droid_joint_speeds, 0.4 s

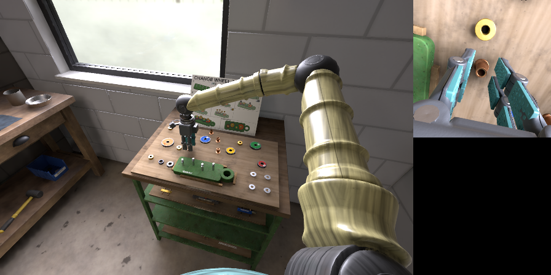R joints 110 47 52 98 101 66 -1, 774 -306 48, 0 0 -100, 70 -71 0, 32. Torso joints 677. Base. Head -29 40. Camera 125 -43 675, 67 -38 -64, -49 -87 0

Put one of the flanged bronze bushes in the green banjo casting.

[-0.02, -0.01, -0.01, -0.01, -0.01, -0.02, 0.00, 0.72, 0.000, 0.000, 0.000, 0.000, 0.00, 0.00]
